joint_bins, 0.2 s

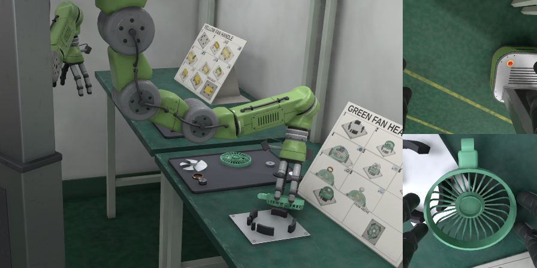R joints 29 9 43 49 97 154 54, 418 -467 46, -36 -13 -92, 83 41 -38, 101, tips 19 -60 147, 18 57 148, -18 59 148, -18 -57 148. L joints 35 -21 87 51 110 159 165, 406 426 156, 0 0 -100, 0 -100 0, 126, tips 18 74 147, 18 -74 147, -18 -74 147, -18 74 147. Torso joints 710. Base. Camera -843 -1190 745, 73 59 -35, 64 -76 5

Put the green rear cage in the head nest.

128 128 128 128 128 128 128 216 128 128 128 128 128 128 128 128 128 128 128 128 128 128 128 128 128 128 128 255 128 128 128 128 128 128 128 128 128 128 128 128 128 128 128 128
